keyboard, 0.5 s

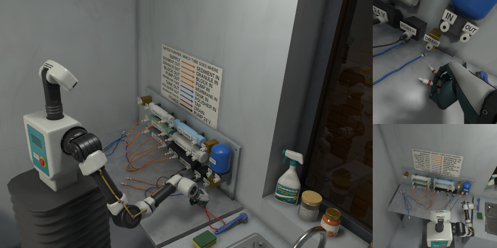R 105 1129 1375, -13 97 21, 84 0 54, 0, tips 19 37 106, 21 53 107, 6 45 63, -10 43 56, -22 42 51. Base. Camera 1970, 2 44 90, 100 -5 0

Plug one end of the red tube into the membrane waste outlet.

> a24 f21 s2
